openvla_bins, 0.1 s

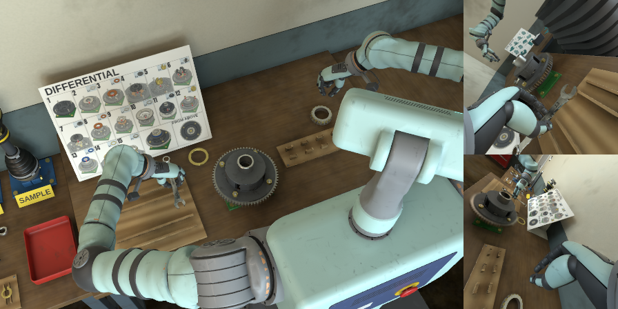R 264 -170 1245, 1 52 85, -97 -19 13, 0, tips 12 30 105, 13 48 106, 5 37 63. L -161 82 1249, 6 48 88, -95 29 -9, 10, tips 13 -28 104, 17 -50 105, 4 -50 105. Base. Camera 1180, -1 -52 -85

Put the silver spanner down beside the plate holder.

128 128 128 128 128 128 0 128 128 128 128 128 128 128 128 128 124 138 131 128 127 126 0 128 128 128 128 128 128 128 128 128 128 128 128
